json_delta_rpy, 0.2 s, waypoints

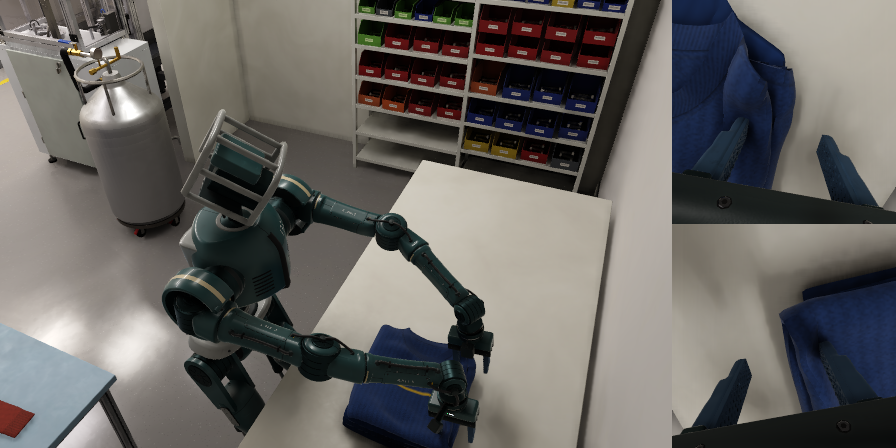R 662 -103 900, 15 0 -99, -99 -1 -15, 66. L 651 108 902, 15 -1 -99, 99 2 15, 66. Base. Camera 734 -873 2156, -34 70 -63, 91 42 -3

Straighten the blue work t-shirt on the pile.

{"right": {"position": {"x": 0.5, "y": 0.0, "z": -0.1}, "rotation": {"roll": 0.1, "pitch": 0.8, "yaw": -0.1}}, "left": {"position": {"x": -0.1, "y": -0.3, "z": -0.4}, "rotation": {"roll": 0.1, "pitch": 0.5, "yaw": 0.0}}, "base": {"forward": 0.1, "left": -0.2, "turn_left": 0.0}}
